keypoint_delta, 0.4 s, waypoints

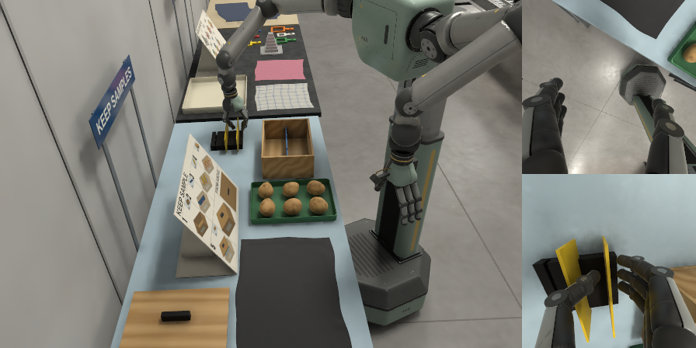R -158 989 1674, 11 99 -1, 99 -11 2, 25, tips 0 -22 144, 23 20 146, 0 20 147, -23 20 147. L 332 822 928, 0 100 0, -40 0 91, 126, tips 0 76 145, 23 -74 147, 0 -74 147, -23 -74 147. Base. Camera 1052, -3 60 80, 100 5 0

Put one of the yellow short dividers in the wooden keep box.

R500500500509498501491501501t500504501i500496501m500495500r500495500 L500500500500500500500500500 B500500500
